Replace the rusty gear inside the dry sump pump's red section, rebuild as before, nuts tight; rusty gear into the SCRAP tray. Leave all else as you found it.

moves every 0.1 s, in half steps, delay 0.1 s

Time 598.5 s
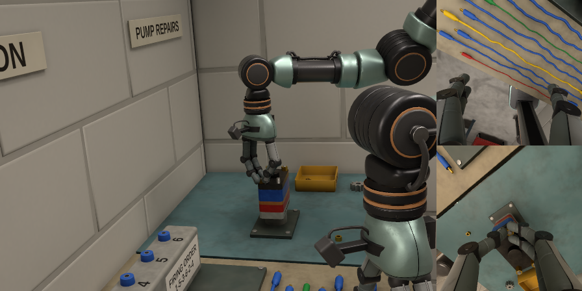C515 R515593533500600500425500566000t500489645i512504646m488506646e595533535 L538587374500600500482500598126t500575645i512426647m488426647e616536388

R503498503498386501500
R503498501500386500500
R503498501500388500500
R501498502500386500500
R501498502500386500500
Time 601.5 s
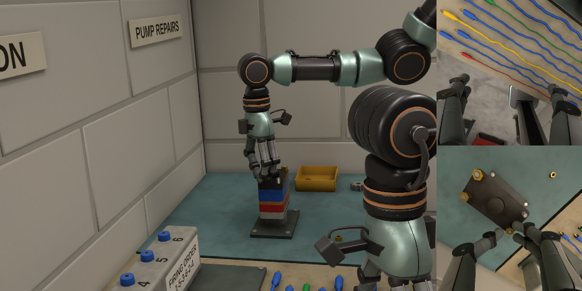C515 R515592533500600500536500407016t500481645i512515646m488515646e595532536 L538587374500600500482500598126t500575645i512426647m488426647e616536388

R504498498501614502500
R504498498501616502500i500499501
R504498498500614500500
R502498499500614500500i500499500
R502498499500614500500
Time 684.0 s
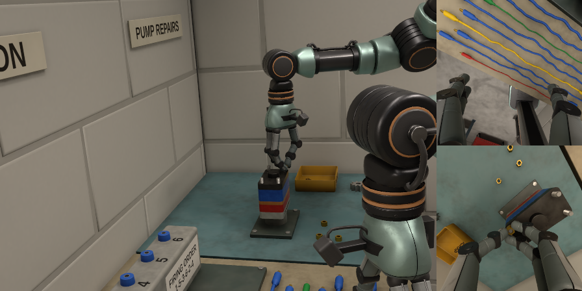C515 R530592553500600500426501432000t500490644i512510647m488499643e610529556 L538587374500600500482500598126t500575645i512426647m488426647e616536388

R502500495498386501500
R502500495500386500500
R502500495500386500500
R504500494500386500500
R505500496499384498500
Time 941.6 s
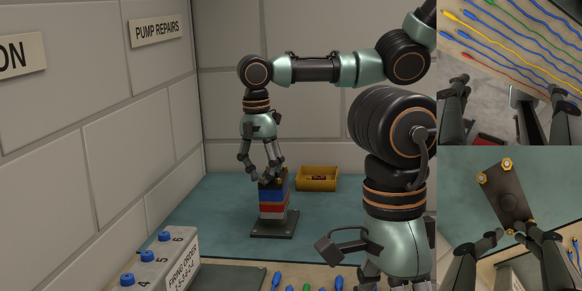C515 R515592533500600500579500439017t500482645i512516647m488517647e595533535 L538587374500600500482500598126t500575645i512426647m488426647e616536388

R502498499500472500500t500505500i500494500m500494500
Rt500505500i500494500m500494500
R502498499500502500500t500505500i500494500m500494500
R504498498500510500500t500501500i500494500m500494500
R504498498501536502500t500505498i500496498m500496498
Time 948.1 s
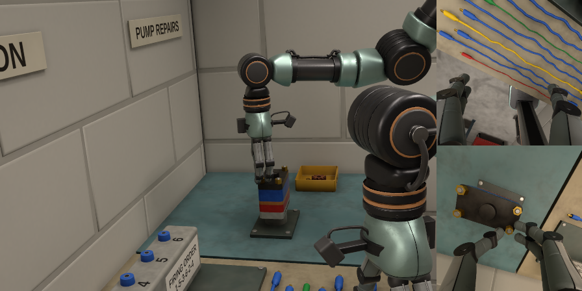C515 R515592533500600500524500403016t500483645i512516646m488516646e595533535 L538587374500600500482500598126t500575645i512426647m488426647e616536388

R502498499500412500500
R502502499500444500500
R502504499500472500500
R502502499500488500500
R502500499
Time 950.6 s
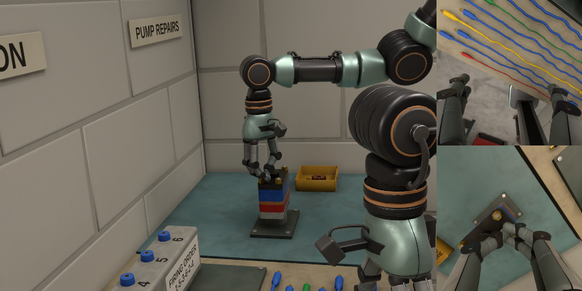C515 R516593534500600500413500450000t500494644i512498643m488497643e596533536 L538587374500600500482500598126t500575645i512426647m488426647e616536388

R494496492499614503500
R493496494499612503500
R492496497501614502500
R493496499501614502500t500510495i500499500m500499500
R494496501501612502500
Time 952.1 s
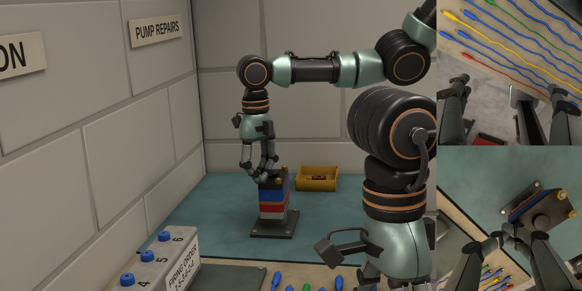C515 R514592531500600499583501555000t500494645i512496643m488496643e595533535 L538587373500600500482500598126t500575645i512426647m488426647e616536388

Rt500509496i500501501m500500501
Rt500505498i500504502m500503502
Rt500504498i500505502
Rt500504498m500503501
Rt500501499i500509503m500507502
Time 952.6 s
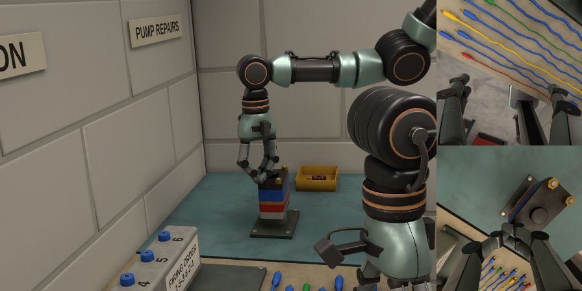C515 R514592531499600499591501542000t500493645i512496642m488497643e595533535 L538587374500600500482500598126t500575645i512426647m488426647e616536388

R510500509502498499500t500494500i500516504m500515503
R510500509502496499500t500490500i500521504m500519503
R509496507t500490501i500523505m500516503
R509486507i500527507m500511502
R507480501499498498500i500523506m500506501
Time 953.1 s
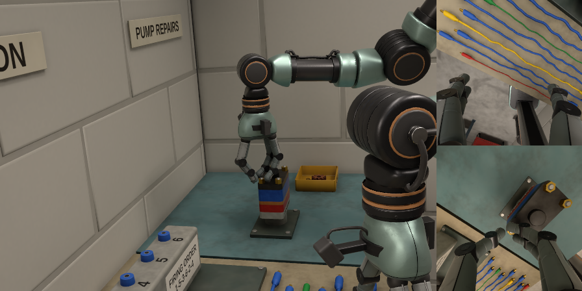C515 R515592533500600500590500543011t500484645i512510644m488515646e595533535 L538587374500600500482500598126t500575645i512426647m488426647e616536388

R502472499i500507502m500502500
R499472498500498500500i500498500
R502482499i500494499m500499500
R502492499m500499500
hold
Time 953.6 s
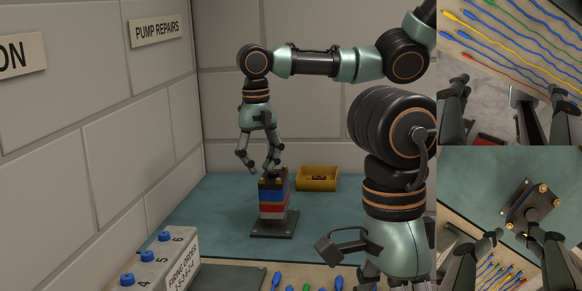C515 R515587533500600500590500544019t500482646i512518647m488517647e595532537 L538587374500600500482500598126t500575645i512426647m488426647e616536388

hold
hold
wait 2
R508492503500486500500t500492500i500508500m500508500
R514486507500470500500t500483500i500516500m500517500
R522478516500446500500t500477500i500523500m500524500
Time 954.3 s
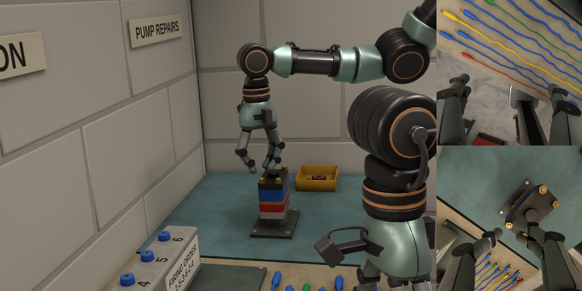C515 R516586533500600500586500551026t500478646i512521647m488521647e595532537 L538587374500600500482500598126t500575645i512426647m488426647e616536388

R530472524500424500500t500482500i500519500m500519500
R536468528500412500500
R535468526500416500500
R528474518500434500500
R517484510500458500500
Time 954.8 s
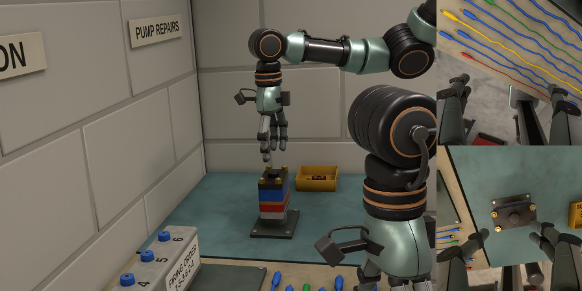C515 R523579539500600500534500594069t500457646i512543647m488542647e601531547 L538587374500600500482500598126t500575645i512426647m488426647e616536388

R508492503500480500500
hold
hold
hold
hold
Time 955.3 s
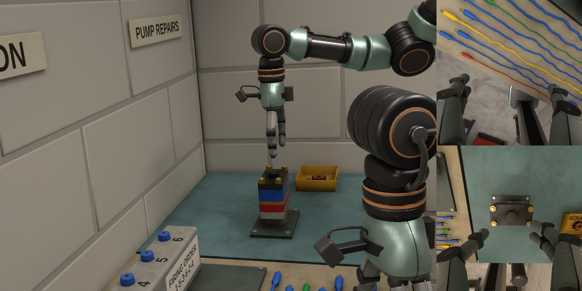C515 R524578540500600500521500598069t500457646i512543647m488543647e603530550 L538587374500600500482500598126t500575645i512426647m488426647e616536388

hold
hold
hold
hold
hold
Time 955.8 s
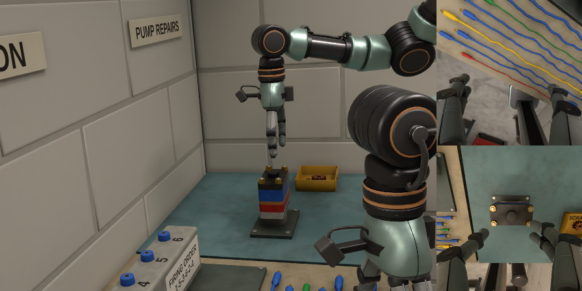C515 R524578540500600500521500598069t500457646i512543647m488543647e603530550 L538587374500600500482500598126t500575645i512426647m488426647e616536388

done
